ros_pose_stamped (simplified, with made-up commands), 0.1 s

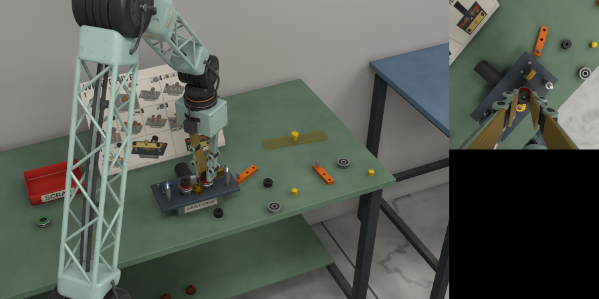R 472 -417 119, 0 0 -100, -83 -55 0, 26. Base. Camera -893 1 1298, 75 -26 -61, -36 -93 -4
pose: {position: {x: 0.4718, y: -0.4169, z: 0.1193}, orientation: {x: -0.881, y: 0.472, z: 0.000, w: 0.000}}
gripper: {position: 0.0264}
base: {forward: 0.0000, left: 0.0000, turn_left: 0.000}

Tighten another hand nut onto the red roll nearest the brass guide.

pose: {position: {x: 0.4719, y: -0.4167, z: 0.1195}, orientation: {x: -0.789, y: 0.614, z: 0.000, w: 0.000}}
gripper: {position: 0.0000}
base: {forward: 0.0000, left: 0.0001, turn_left: 0.000}
